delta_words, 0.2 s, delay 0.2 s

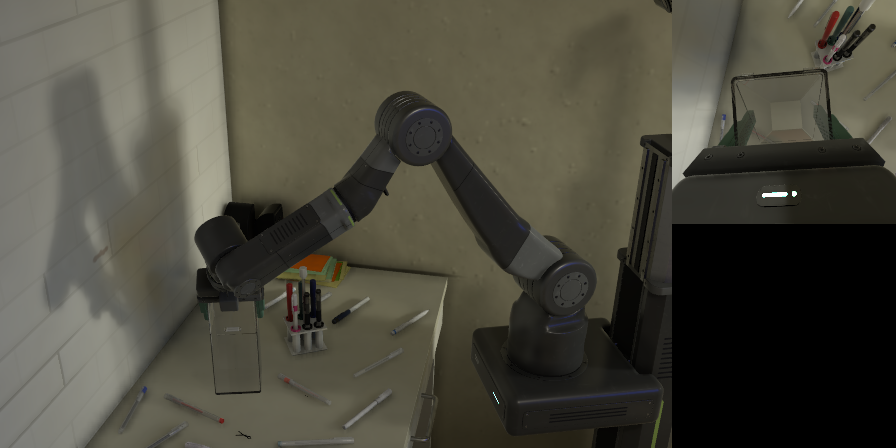R -200 792 1301, -3 88 48, 100 0 6, 88. Base. Camera 977, 0 43 90, 100 1 0

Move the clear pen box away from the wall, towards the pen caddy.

R right 3 down 25 near 2 cw 2 close 6 B500500500
